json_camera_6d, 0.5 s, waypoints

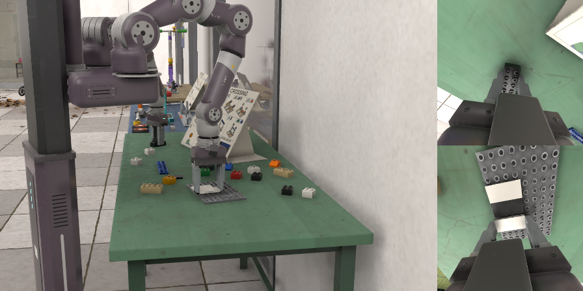R -30 123 1512, -1 98 21, 94 -7 34, 63. L -266 -18 2214, 1 98 22, 69 15 -70, 31. Base. Camera 480, 0 -98 -22
{"right": {"position": [-0.030, 0.123, 1.512], "rotation": [-0.345, -0.199, 0.917, 0.939, -0.067, 0.339], "gripper": 0.063}, "left": {"position": [-0.266, -0.018, 2.214], "rotation": [0.721, -0.157, 0.675, 0.693, 0.152, -0.705], "gripper": 0.031}, "base": [0.000, 0.000, 0.000]}

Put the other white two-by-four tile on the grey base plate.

{"right": {"position": [-0.030, 0.131, 1.515], "rotation": [-0.344, -0.200, 0.918, 0.939, -0.066, 0.338], "gripper": 0.053}, "left": {"position": [-0.266, -0.018, 2.214], "rotation": [0.721, -0.157, 0.675, 0.693, 0.153, -0.705], "gripper": 0.000}, "base": [0.000, 0.000, 0.000]}
